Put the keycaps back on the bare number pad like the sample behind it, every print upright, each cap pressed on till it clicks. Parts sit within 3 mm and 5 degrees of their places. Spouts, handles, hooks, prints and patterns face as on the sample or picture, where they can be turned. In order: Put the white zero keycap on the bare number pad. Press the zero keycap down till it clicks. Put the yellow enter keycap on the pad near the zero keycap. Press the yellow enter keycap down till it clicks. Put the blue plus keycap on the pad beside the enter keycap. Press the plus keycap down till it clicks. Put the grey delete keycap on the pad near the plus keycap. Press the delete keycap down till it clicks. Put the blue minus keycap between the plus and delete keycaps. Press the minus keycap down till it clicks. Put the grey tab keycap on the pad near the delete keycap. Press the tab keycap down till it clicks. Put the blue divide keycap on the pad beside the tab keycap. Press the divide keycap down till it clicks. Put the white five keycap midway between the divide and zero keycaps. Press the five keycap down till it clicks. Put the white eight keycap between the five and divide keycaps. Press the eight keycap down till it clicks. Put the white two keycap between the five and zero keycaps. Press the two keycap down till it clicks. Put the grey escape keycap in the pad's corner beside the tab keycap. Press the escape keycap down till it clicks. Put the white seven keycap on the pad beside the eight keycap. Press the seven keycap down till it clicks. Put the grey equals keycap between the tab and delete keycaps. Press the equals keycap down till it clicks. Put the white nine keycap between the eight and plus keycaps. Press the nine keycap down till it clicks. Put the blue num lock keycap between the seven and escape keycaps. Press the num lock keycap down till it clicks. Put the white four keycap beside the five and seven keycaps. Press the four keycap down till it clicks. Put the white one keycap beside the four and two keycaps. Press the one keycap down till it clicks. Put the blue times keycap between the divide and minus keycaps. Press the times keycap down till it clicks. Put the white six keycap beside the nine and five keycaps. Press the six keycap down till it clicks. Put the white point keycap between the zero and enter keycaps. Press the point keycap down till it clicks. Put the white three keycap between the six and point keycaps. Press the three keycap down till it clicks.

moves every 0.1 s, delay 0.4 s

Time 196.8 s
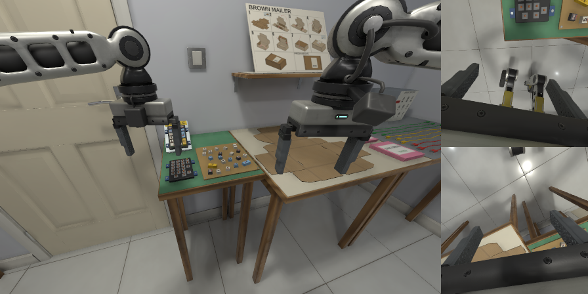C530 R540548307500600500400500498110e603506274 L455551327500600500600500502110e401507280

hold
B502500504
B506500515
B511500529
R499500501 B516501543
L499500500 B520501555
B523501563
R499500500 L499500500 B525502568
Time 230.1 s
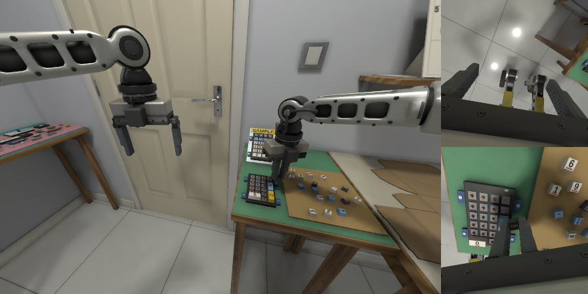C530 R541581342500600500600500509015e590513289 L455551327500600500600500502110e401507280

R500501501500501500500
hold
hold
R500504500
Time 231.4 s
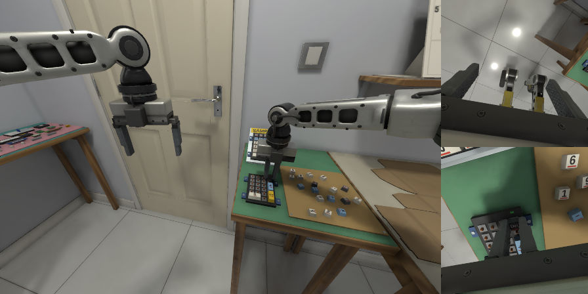C530 R539587349500600500598500478015e583517294 L455551327500600500600500502110e401507280

R500494500
R500490499
R500492499
hold
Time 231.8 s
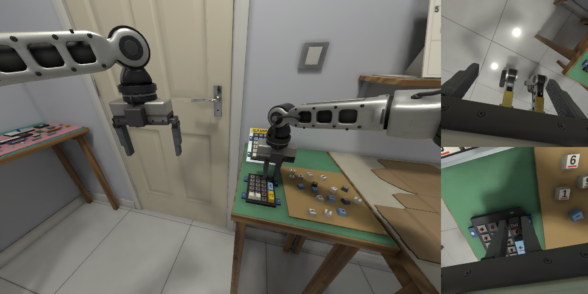C530 R539587349500600500598500478022e583517294 L455551327500600500600500502110e401507280

hold
hold
R500500500500500500478
hold
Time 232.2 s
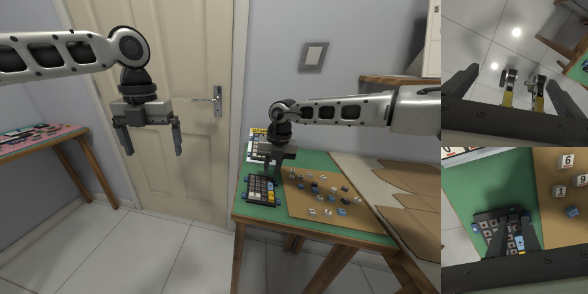C530 R539584348500600500598500478022e583515293 L455551327500600500600500502110e401507280

hold
hold
R500502500
R500505500
R500508500
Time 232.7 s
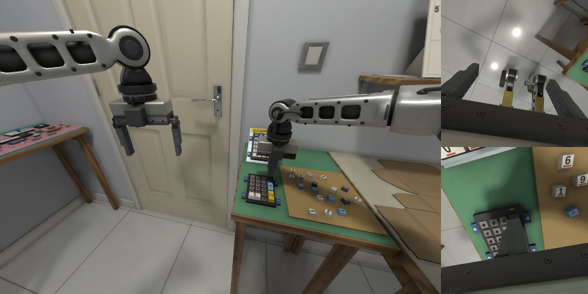C530 R539584348500600500598500478000e583515293 L455551327500600500600500502110e401507280

R500509500
R500510500
R500513500
R500515500
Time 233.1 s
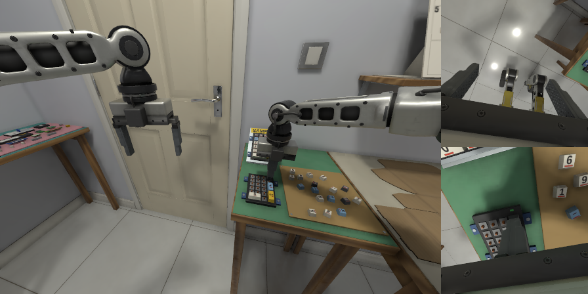C530 R539586348500600500598500478000e583516293 L455551327500600500600500502110e401507280

hold
hold
R500502500
R502492500499499500526
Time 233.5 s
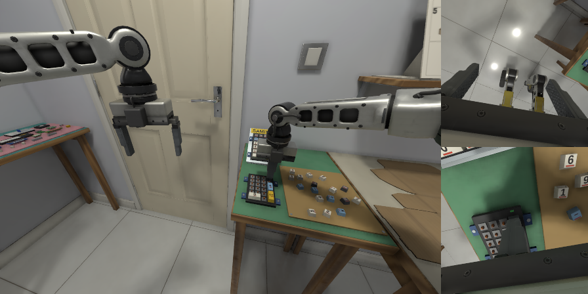C530 R539586349500600501598500478000e583517294 L455551327500600500600500502110e401507281

R511485496500495500500
R522483491501491500500e518490487
R532490489500487500500e525494483
R537498487500484500500e529500481
R535504487500484500500
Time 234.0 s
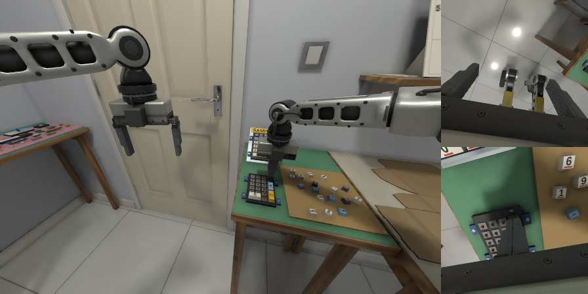C530 R540584348500600500598500480015e584516293 L455551327500600500600500502110e401507280

R530507488500487500500
R521509492499491500500
R512509496499495500500
R505506498
